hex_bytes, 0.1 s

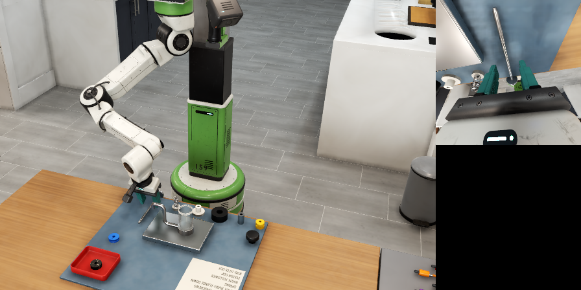R -213 1036 1363, 11 94 32, -95 0 32, 45. Base. Camera 1078, 1 51 86, 100 -2 0

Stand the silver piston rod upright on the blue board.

81880083E80D7FC819B45800800800
